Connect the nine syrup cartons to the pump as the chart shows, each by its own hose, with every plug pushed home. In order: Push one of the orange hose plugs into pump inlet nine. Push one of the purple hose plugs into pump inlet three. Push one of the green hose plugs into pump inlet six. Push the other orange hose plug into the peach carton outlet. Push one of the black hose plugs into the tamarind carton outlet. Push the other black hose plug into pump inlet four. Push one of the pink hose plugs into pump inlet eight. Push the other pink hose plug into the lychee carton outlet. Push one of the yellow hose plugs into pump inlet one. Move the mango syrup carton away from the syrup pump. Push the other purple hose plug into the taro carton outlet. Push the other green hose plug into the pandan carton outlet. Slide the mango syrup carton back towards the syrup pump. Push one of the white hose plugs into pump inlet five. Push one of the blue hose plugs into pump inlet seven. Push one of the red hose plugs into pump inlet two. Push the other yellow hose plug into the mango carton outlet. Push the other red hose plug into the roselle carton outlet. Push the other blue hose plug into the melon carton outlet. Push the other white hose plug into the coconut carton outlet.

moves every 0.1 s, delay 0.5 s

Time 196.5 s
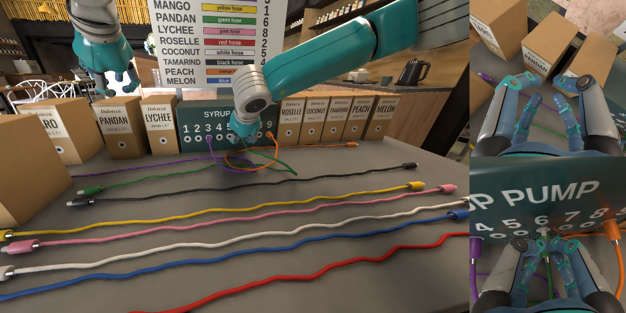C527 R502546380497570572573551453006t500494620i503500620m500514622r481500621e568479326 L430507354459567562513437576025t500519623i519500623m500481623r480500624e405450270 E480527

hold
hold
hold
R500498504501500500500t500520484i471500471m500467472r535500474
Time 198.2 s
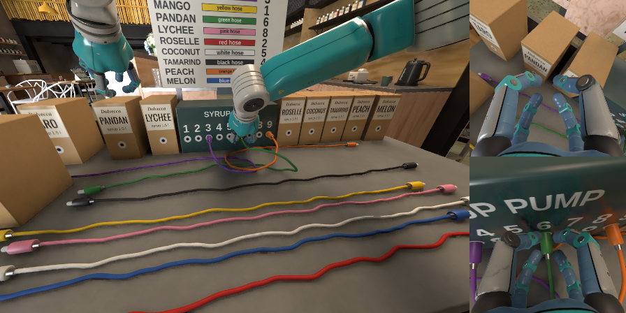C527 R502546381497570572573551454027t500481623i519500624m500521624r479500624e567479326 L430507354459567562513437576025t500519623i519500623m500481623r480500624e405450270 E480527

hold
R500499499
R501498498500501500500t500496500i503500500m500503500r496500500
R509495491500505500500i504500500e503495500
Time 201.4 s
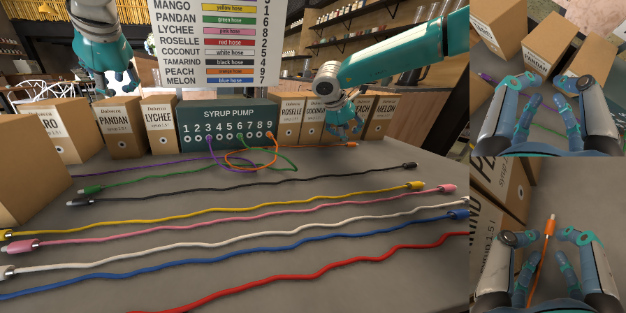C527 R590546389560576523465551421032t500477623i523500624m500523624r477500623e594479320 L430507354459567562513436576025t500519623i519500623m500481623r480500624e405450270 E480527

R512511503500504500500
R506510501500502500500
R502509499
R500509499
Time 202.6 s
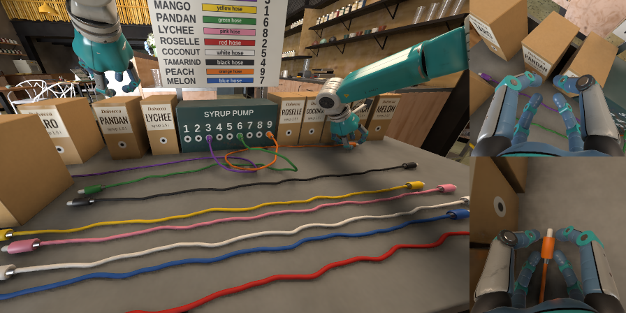C527 R599556392562576517457552426029t500477623i523500624m500519622r477500623e589486321 L430507354459567562513436576025t500519623i519500623m500481623r480500624e405450270 E480527

Rt500506500i494500499
Rt500505500i494500500
Rt500505500i495500500
Rt500505500i495500500
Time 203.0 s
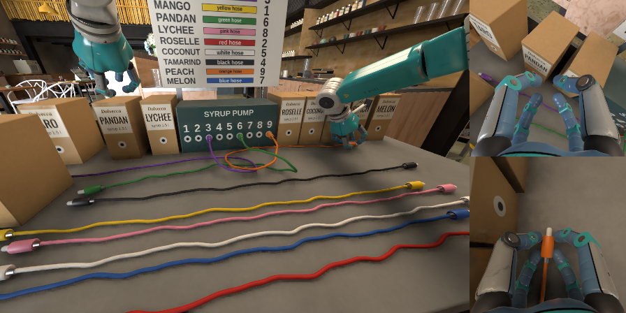C527 R599556392562576517457551426021t500483623i518500624m500517623r479500624e589486321 L430507354459567562513436576025t500519623i519500623m500481623r480500624e405450270 E480527

Rt500505500i494500500
Rt500505497i491500496m500494498r509500497
Rt500509494i486500491m500487494r516500493
Rt500505496i491500494m500492497r510500496
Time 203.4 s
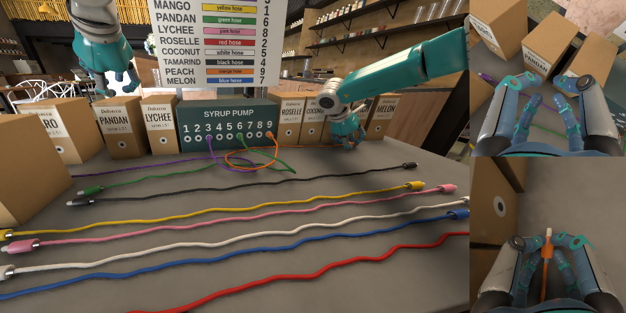C527 R599556392562576517457552426015t500489623i512500624m500518622r479500623e589486321 L430507354459567562513437576025t500519623i519500623m500481623r480500624e405450270 E480527

Rt500503498m500493497
R500497498t500503498i491500495m500492496r510500495
R501493496t500504498i490501495m500490496r511501495
R502486493t500505497i490501495m500489495r513501494
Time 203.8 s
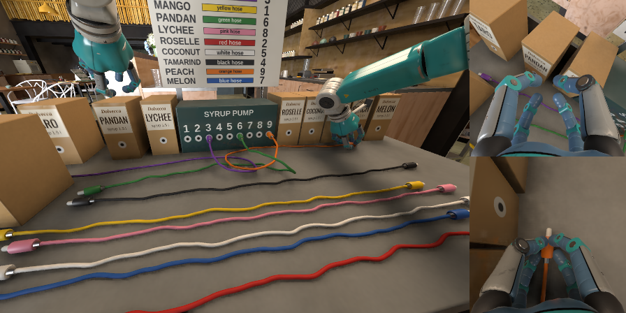C527 R599556392563576517457552426011t500493622i510500623m500517622r480500623e589486321 L430507354459567562513436576025t500519623i519500623m500481623r480500624e405450270 E480527

R502479491t500506496i489500493m500488494r513501494
R502474489t500507496i488500493m500487494r514501494
R502473489t500507496i487500492m500486493r515501493
R502482492t500508496i487500492m500485493r517501492
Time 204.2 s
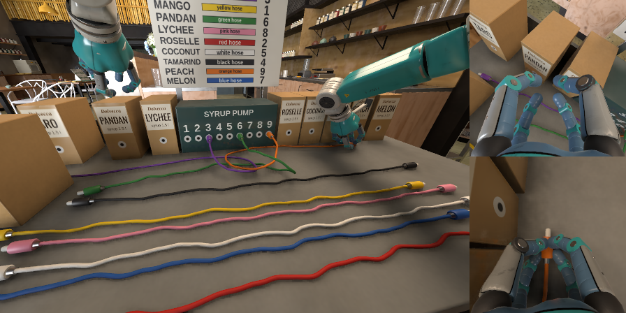C527 R599556391563576517457551426010t500493622i507500622m500517622r481500623e591485320 L430507354459567562513437576025t500519623i519500623m500481623r480500624e405450270 E480527

Rt500509495i486500491m500484492r518501491
R500498499t500510494i484500490m500483491r519501490
Ri483500489m500482490r520501490
Rt500511493i482500488m500481489r521501489
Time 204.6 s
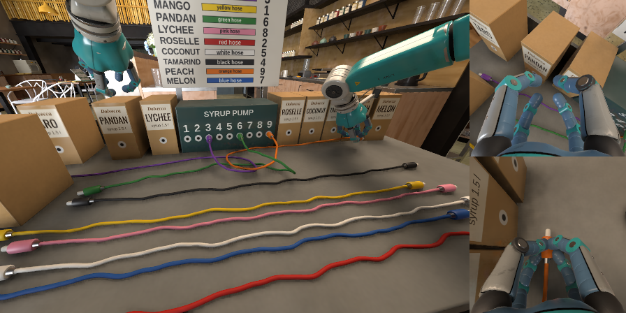C527 R600547387563576517457552426009t500494621i507500621m500516622r481500623e596480319 L430507354459567562513437576025t500519623i519500623m500481623r480500624e405450270 E480527

Rt500512492i481500487m500480488r522501488
Ri480500486m500479487r523501487
Rt500513491i479500485m500478486r524501486
Ri479500484m500477486r525501485
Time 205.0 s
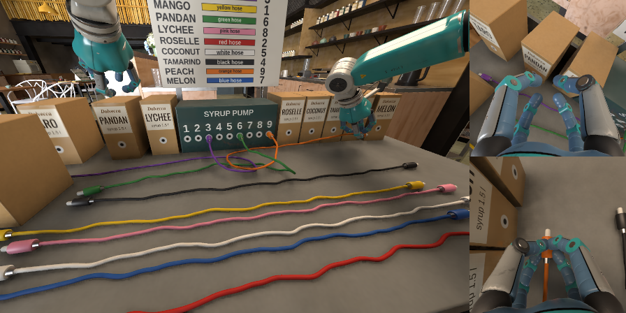C527 R600544386562576517457551426008t500495621i506500621m500516622r481500623e599477317 L430507354459567562513437576025t500519623i519500623m500481623r480500624e405450270 E480527

Rt500514490i478500483m500476485r526501484
Ri477500482m500475484r527501483
Rt500516489i476500481m500475483r528501482
R501498499500498500500t500516488i475500480m500474482r529501481
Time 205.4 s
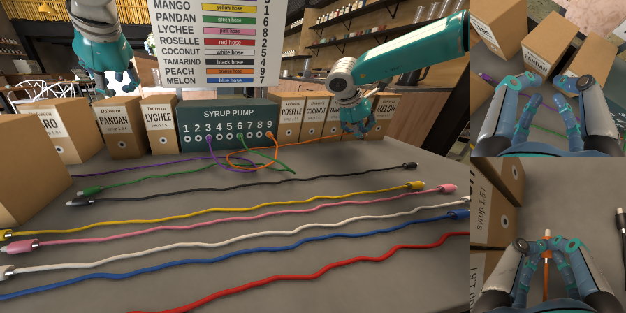C527 R600544386562576517457551426007t500495621i506500621m500515622r481500623e599477317 L430507354459567562513437576025t500519623i519500623m500481623r480500624e405450270 E480527

R502498499500494499500t500517487i474500478m500473481r530501480
R503498499500489498500r530501480
R504497498500485498500r530501480
R505497498500484498500r530501480
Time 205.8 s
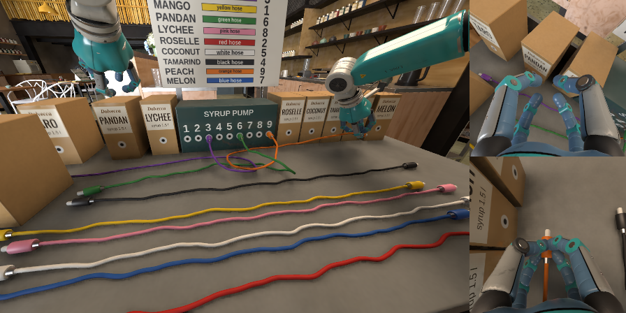C527 R600544386562576517457551426006t500495621i506500621m500515621r481500622e599477317 L430507354459567562513437576025t500519623i519500623m500481623r480500624e405450270 E480527

R505497499500483498500r530501480
R505497499500483498500r530501480
R505497499500483499500r530501480
R505497498500483499500r530501480
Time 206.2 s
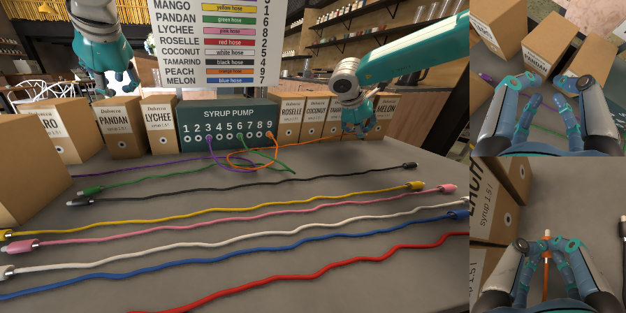C527 R601544386561575526470552420006t500496620i506500621m500515621r482500622e603475315 L430507354459567562513437576025t500519623i519500623m500481623r480500624e405450270 E480527

R505497498501483498500
R505497499501483498500
R505497499501483498500
R505497499501483498500e511490489
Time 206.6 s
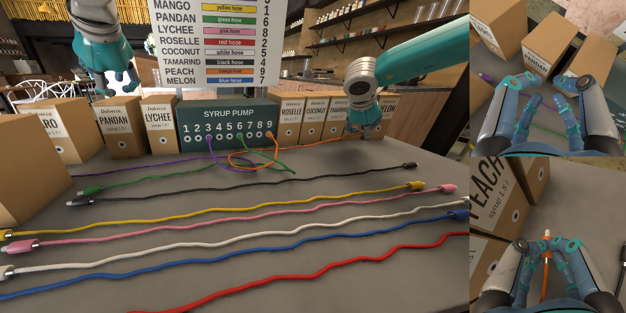C527 R603543386554574540492552415006t500496620i506500621m500515621r482500622e611472310 L430507354459567562513437576025t500519623i519500623m500481623r480500624e405450270 E480527

R505497498501484498500r530501481
R505496499501484498500r530501481
R506497499501483499500t500516488r530501481
R506496499501483499500r530501481
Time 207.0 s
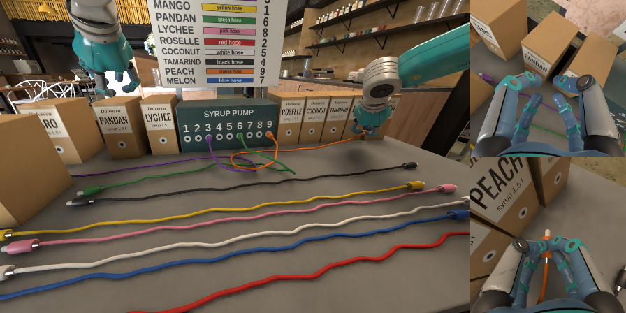C527 R605543387546572552513553416006t500496620i506500621m500515621r482500622e615470306 L430507354459567562513437576025t500519623i519500623m500481623r480500624e405450270 E480527

R506496499502483498500r530501481
R505497499502483499500r530501481
R506497499502482499500r529501481
R506496500502482499500r529501481
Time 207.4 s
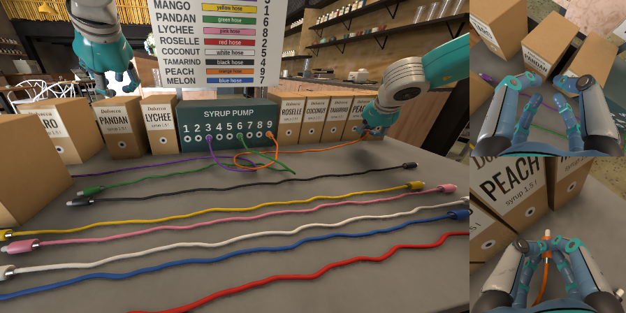C527 R607542387533570563535553423006t500496620i506500621m500515621r482500622e621467301 L430507354459567562513437576025t500519623i519500623m500481623r480500624e405450270 E480527

R506496499502482499500r529501481
R506497499502482499500r529501481
R506497499502482499500r529501481
R506498501502483499500i475500479r529501481
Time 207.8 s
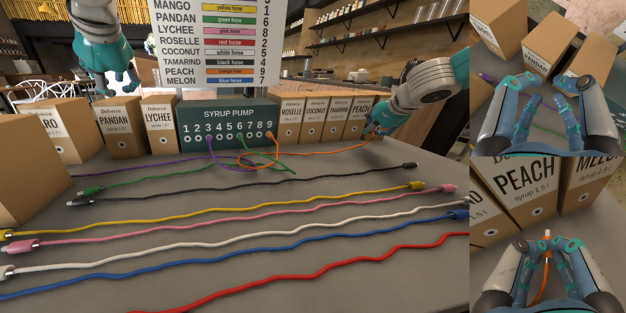C527 R608542387517568571554554436006t500496620i506500621m500515621r482500622e625464296 L430507354459567562513437576025t500519623i519500623m500481623r480500624e405450270 E480527

R504501505502486499500r529501481
R501506511501489500500r529501481
R499512517r529501481
R497510516r529501481
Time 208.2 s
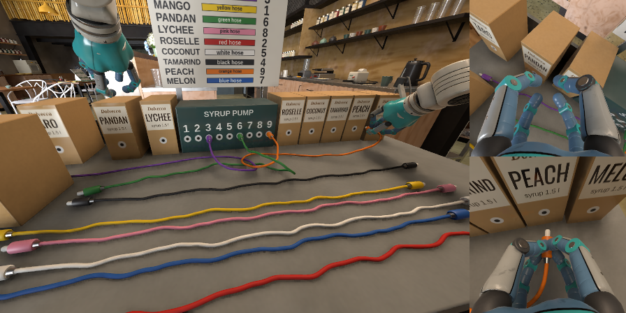C527 R611541387495565575572554457006t500496620i506500621m500515621r482500622e628462291 L430507354459567562513437576025t500519623i519500623m500481623r480500624e405450270 E480527

R498505508500500499500r529501481
Rr529501481
Rr529501481
Rr529501481
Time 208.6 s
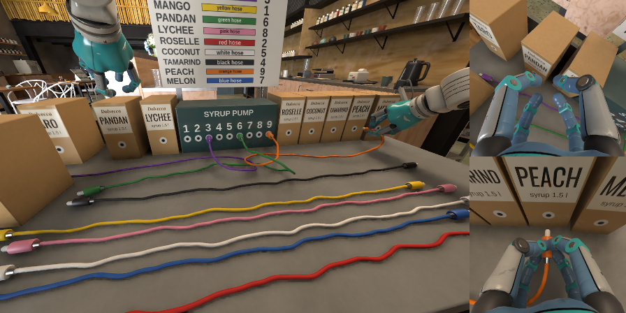C527 R611543391484564575578555470006t500496620i506500621m500515621r482500622e627464293 L430507354459567562513436576025t500519623i519500623m500481623r480500624e405450270 E480527

Rr529501481
Rr529501481
Rr529501481
Rr529501481
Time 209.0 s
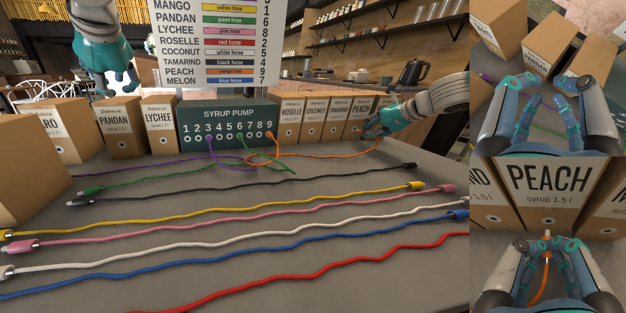C527 R611546394484564575579554470006t500496620i506500621m500515621r482500622e624467297 L430507354459567562513436576025t500519623i519500623m500481623r480500624e405450270 E480527

R500498503501501501500r529501481
R499497508502502501500r529501481
R498498509r529501481
R499498508r529501481
R499498506r529501481
R499498506r529501481
R499497507r529501481
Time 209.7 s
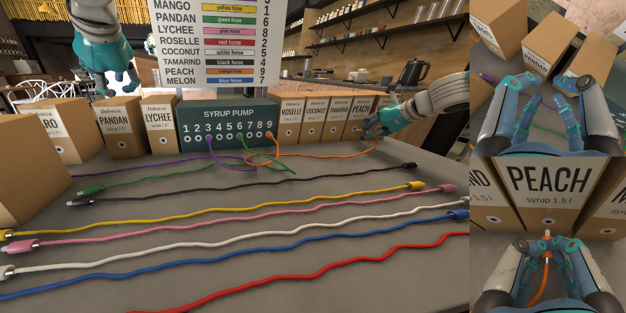C527 R611546395484564575578555470006t500496620i506500621m500515621r482500622e624468298 L430507354459567562513437576025t500519623i519500623m500481623r480500624e405450270 E480527

R498497509t500519485i471500474m501469476r533501476
R498498510t500521482i469500470m501466472r536501472
R498498511t500523480i466500465m501464468r538501468
R498498510r538501469
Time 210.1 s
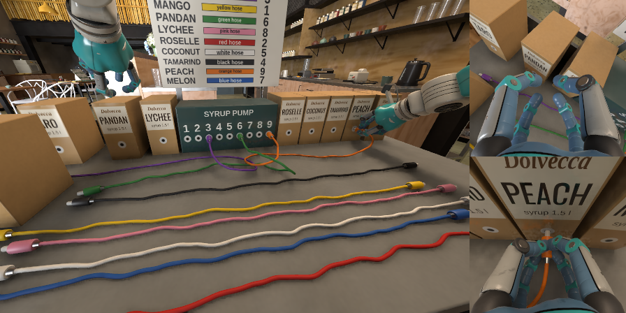C527 R610546398485563576578555470006t500496620i506500621m500515621r482500622e622469300 L430507354459567562513437576025t500519623i519500623m500481623r480500624e405450270 E480527

Rr538501469
Rm500464469r538500468
hold
Rt500519485i471500474m500469477r533500476
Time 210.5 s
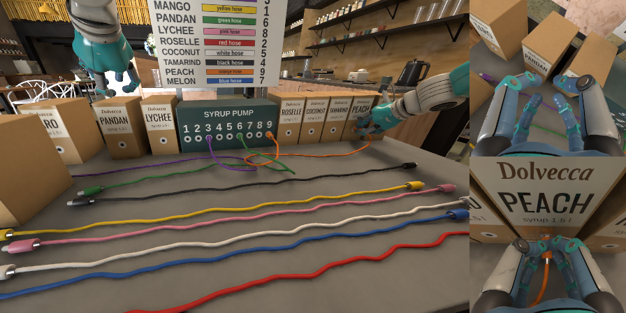C527 R610546402485563576578555470005t500496620i505500621m500515621r482500622e619468304 L430507354459566562513436576025t500519623i519500623m500481623r480500624e405450271 E480527

R499497505t500508495i487500492m500486493r515500493
R499497503t500499500i501500500m500501500r499500500
R499497502t500498500i501500500m500502500r499500500
R499498500t500497500i502500499m500503500r498500500
R500499498t500497500i502500499m500503500r498500500
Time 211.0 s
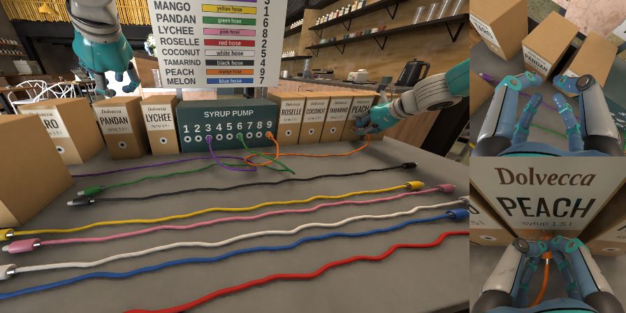C527 R610546402485564576578555469005t500497619i505500621m500515621r482500622e618468304 L430507354459566562513436576025t500519623i519500623m500481623r480500624e405450271 E480527

R501499497i502500499
R501498495m500502500r498500500
R502497492m500501500
R503496486t500494501i506500501m500499500r500500499
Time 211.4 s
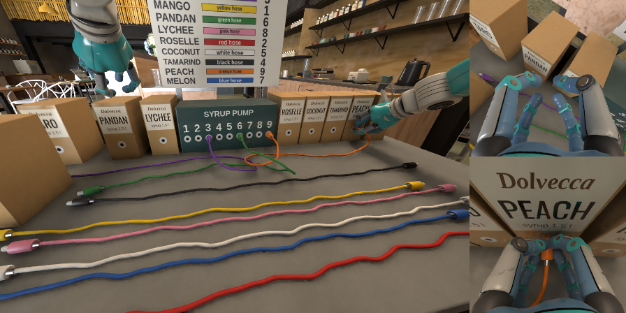C527 R609546402485563576578555470011t500494620i509500622m500518622r479500623e619468303 L430507354459567562513437576025t500519623i519500623m500481623r480500624e405450270 E480527

R504492482t500493502m500499501r502500500
R504485477t500493502i506500502m500498501r504500501
R504480475t500495502i504500502
R503485482t500496501i503500501
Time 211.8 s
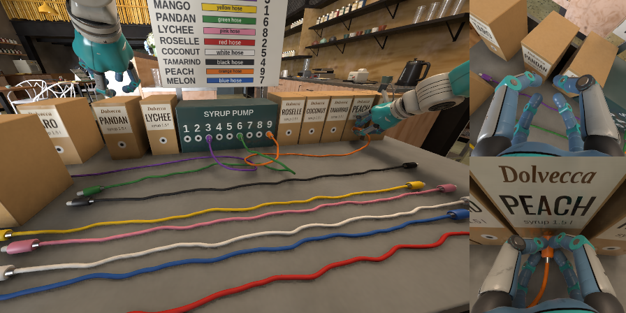C527 R609546401485563576578555470016t500491620i511500621m500521622r477500623e620468302 L430507354459567562513437576025t500519623i519500623m500481623r480500624e405450270 E480527

R501493493
hold
Ri501500500
hold
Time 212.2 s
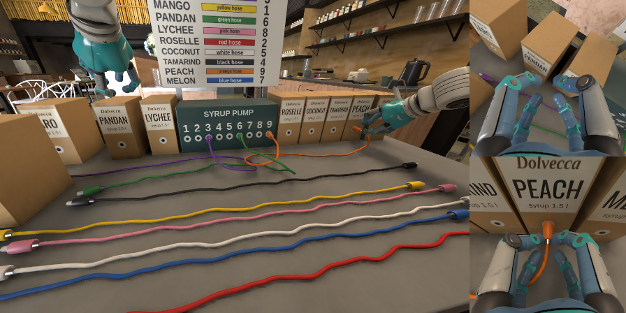C527 R611541391485563576578555470023t500484622i517500623m500520623r480500623e627464293 L430507354459567562513437576025t500519623i519500623m500481623r480500624e405450270 E480527

hold
R501498499
hold
hold
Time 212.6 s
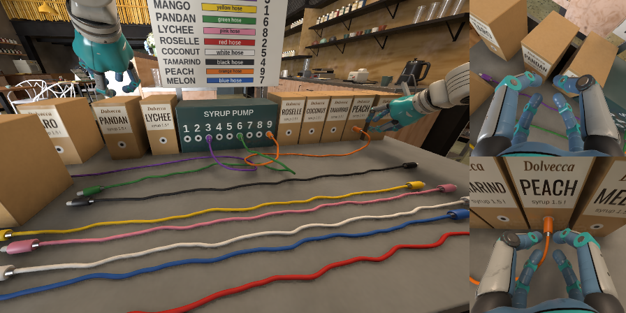C527 R612540389485563576578555470024t500481623i518500623m500519623r481500623e628462291 L430507354459567562513437576025t500519623i519500623m500481623r480500624e405450270 E480527

hold
R498495503499505500500t500496500i504500500m500504500r496500500
R495493507499510500500e497500504
R491492505498515500500e499504502
R492493499497518500500e499503502
R492494491498518500500
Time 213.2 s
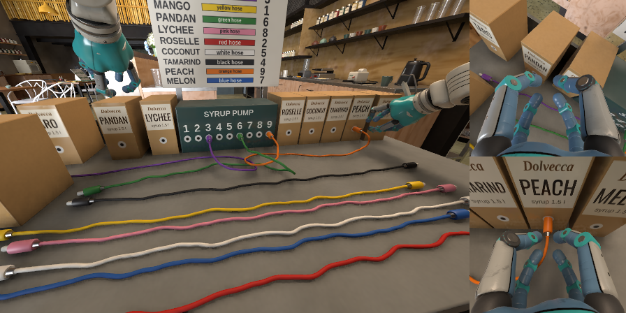C527 R612539389485563576578555470024t500481623i519500623m500519623r481500623e628462291 L430507354459567562513437576025t500519623i519500623m500481623r480500624e405450270 E480527

R493495483498518500500
R495497478498519500500
R496498477498519500500
R497498477497519501500
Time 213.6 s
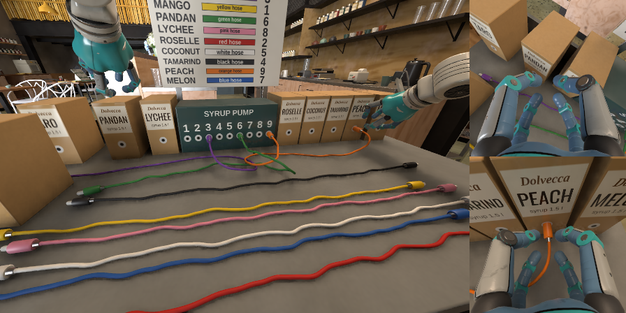C527 R610537391498565576571554455032t500477623i523500623m500522623r478500623e627463292 L430507354459567562513437576025t500519623i519500623m500481623r480500624e405450270 E480527

R498498477497519501500
R498499476498519501500
R498499476498518501500
R499501477498518502500
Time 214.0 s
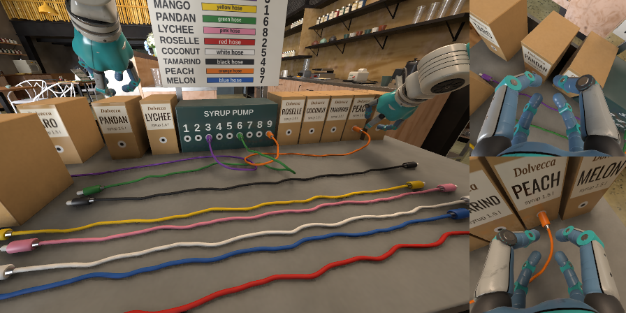C527 R607536384519567571556552436032t500477623i523500623m500523623r477500623e628462292 L430506354459567562513437576025t500519623i519500623m500481623r480500624e405450270 E480527

R500502478498519502500
R500505479498519502500
R500507479498519502500
R501509479498519502500e494506509
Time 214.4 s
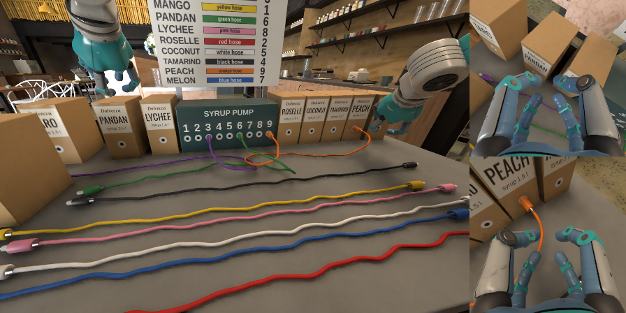C527 R607536372539570559532550420032t500477623i523500623m500523623r477500623e627462293 L430507354459567562513437576025t500519623i519500623m500481623r480500624e405450270 E480527

R502510480498519502500e493504509
R501510481498518502500e494505508
R501510481498518502500
R502508483499516501500
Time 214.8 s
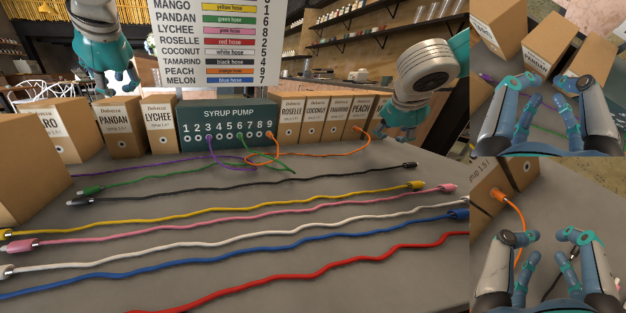C527 R607538364550573547509549413032t500477623i523500623m500523623r477500623e626464295 L430507354459567562513437576025t500519623i519500623m500481623r480500624e405450270 E480527

R502506486499512501500
R500502492500507501500
hold
hold
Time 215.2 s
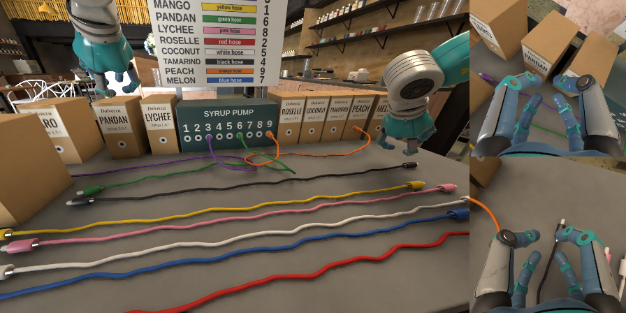C527 R607544355559575529483547413032t500477623i523500623m500523623r477500623e624466298 L430507354459567562513437576025t500519623i519500623m500481623r480500624e405450270 E480527

hold
R510503504500503500500
R519508509500506500500
R522511510500508500500
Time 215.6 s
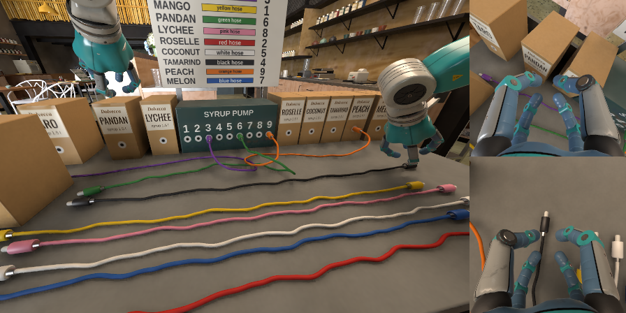C527 R608547350561576519469546417032t500477623i523500623m500523623r477500623e623469299 L430507354459567562513437576025t500519623i519500623m500481623r480500624e405450270 E480527

R520511509500507500500
R513511506500505500500
R507510502
R503509500500501500500
R501509500
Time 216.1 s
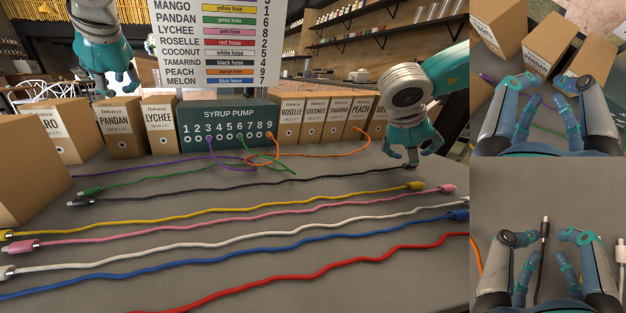C527 R612549352562576517466546418032t500477623i523500623m500523623r477500623e622470300 L430507354459567562513437576025t500519623i519500623m500481623r480500624e405450270 E480527

R500505500
hold
Rm500502501r498500500
hold
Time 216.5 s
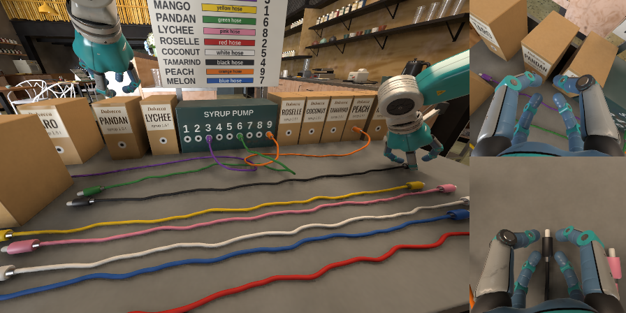C527 R618555355564576511459546421032t500477623i523500623m500523623r477500623e621474301 L430507354459567562513437576025t500519623i519500623m500481623r480500624e405450270 E480527

Rt500504500i496500500m500499501r502500501
Ri495500500m500497501r503500501
Rt500505500r503500501
Rt500505500i495500500m500502500r498500500
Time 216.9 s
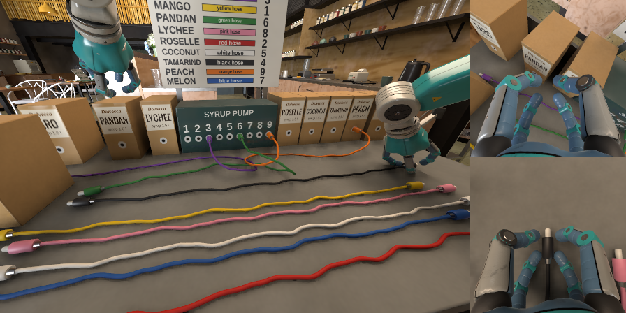C527 R618557355564576511459546421031t500477623i523500623m500521622r479500623e621475302 L430507354459567562513436576025t500519623i519500623m500481623r480500624e405450270 E480527

Rt500504500i495500500m500503500
Rt500505500i495500500
Rt500505500i495500500
Rt500505500i495500500
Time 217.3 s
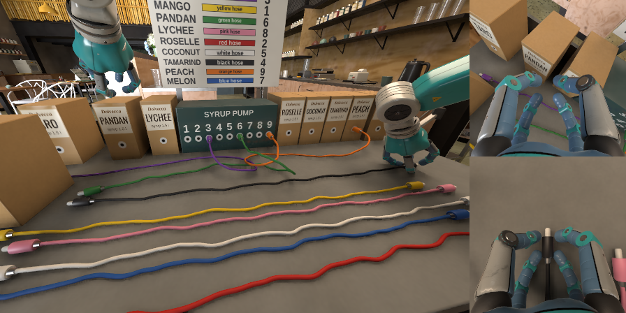C527 R618557355563576511459546421026t500480623i520500623m500520623r480500623e621475302 L430507354459567562513436576025t500519623i519500623m500481623r480500624e405450270 E480527

Rt500505500i495500500
Rt500505500i495500500
Rt500501500i498500500m500502501r499500501
R500497498t500510494i485500491m500486495r514500494
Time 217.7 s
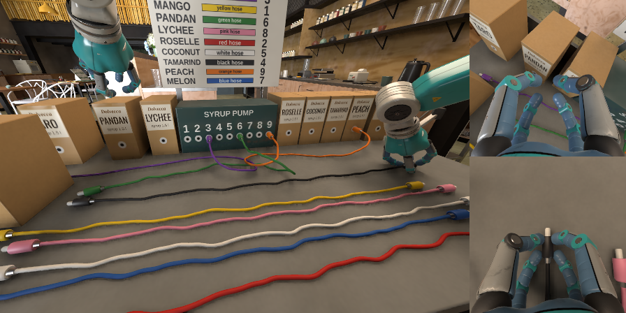C527 R618557355563576511459546421021t500485623i515500623m500520622r480500622e621475302 L430507354459567562513437576025t500519623i519500623m500481623r480500624e405450270 E480527

R500492498t500505496i491500494m500492497r508500497
R500485499t500506497i491500495m500492497r508500497
R500479500t500505498i492500496m500492497r509500497
R500474500t500506497i491500495m500491496r510500496
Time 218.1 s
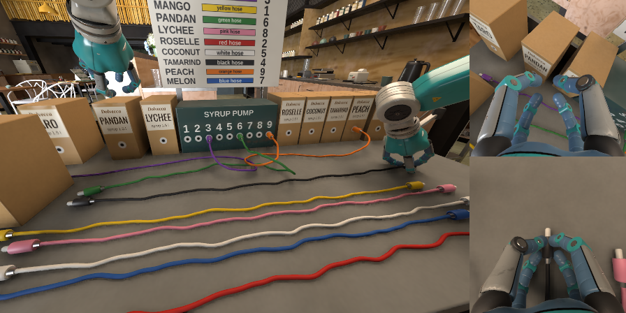C527 R618557355564576511459546421016t500490624i511500624m500520622r480500622e621475302 L430507354459567562513436576025t500519623i519500623m500481623r480500624e405450270 E480527

R501473499t500506496i490500494m500490495r511500495
R501482499t500507496i489500494m500488495r512500495
Rt500508495i487500492m500487494r514500493
Ri486500492m500486494r515500493
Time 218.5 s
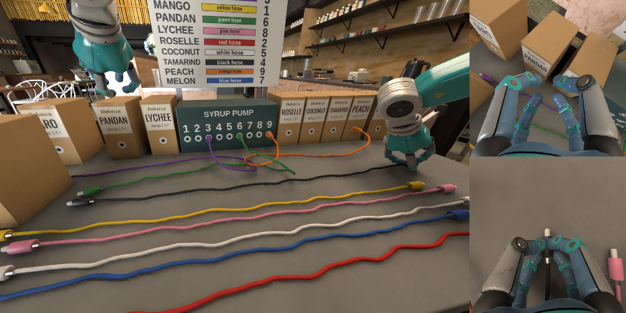C527 R618554355564576511459545421012t500493622i507500621m500518622r481500622e621473301 L430507354459567562513437576025t500519623i519500623m500481623r480500624e405450270 E480527

Rt500509495i485500491m500485493r516500492
R500498499t500510494i484500490m500484492r517500491
Rt500511493i483500489m500483491r518500490
Ri482500488m500482490r519500490
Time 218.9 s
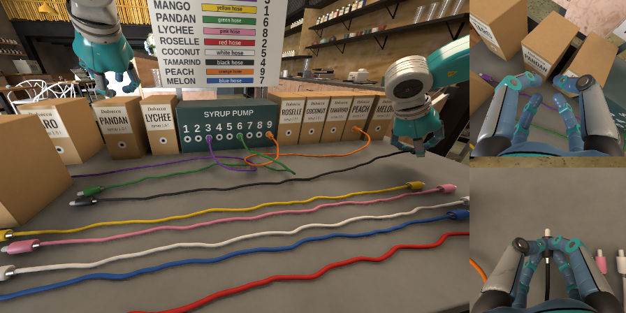C527 R618545355563576511459546421011t500494622i506500622m500518622r482500622e623468299 L430507354459567562513436576025t500519623i519500623m500481623r480500624e405450270 E480527

Rt500512492i481500487m500481489r520500489
Rt500513492i480500486m500480489r521500488
Rt500513491i479500485m500479488r522500487
Rt500514491i478500484m500478487r523500487
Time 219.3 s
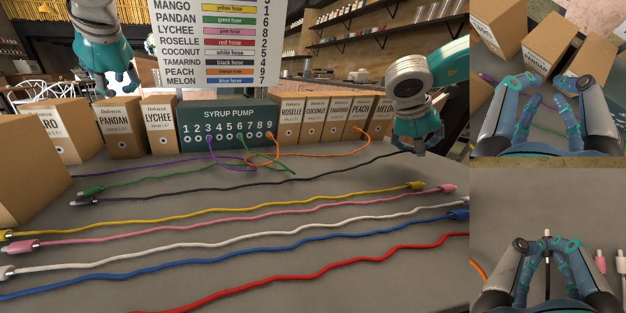C527 R618545355564576511459545421009t500494621i506500622m500517622r482500622e623468299 L430507354459567562513437576025t500519623i519500623m500481623r480500624e405450270 E480527

Rt500515490i477500483m500477486r524500486
R499494498500497500500t500515489i476500481m500476485r525500484
R497489497501492499500t500516488i475500480m500475484r526500483
R495483495501487499500i474500479m500474483r527500482
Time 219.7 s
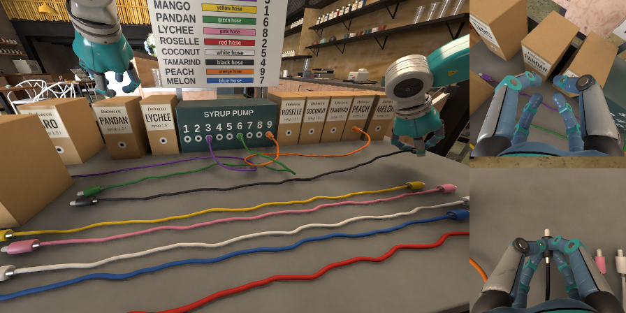C527 R618545355564576511459545421008t500495621i506500621m500517622r483500622e623468299 L430507354459567562513437576025t500519623i519500623m500481623r480500624e405450270 E480527

R494479493501484499500t500517487i473500478m500473482r528500481
R494478494501483498500i473500477m500472481
R494479495501483498500
R492482497501483498500
R489486500501482498500
